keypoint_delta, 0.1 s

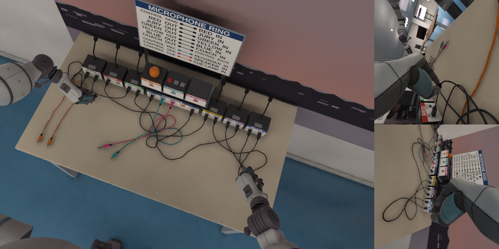R 361 1263 235, 54 70 47, -65 0 76, 11, tips 21 35 153, 23 80 155, 9 54 92. L -356 1410 631, 55 80 23, -57 15 81, 1, tips 18 -43 153, 24 -72 155, 9 -56 79. Base. Camera 1477, 7 94 34, 100 -7 0

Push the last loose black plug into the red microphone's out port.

R500500500497500503503500496t499500500i500500500m500500500 L532501497491497518490498529t505480494i503518493m500500500 B500500500
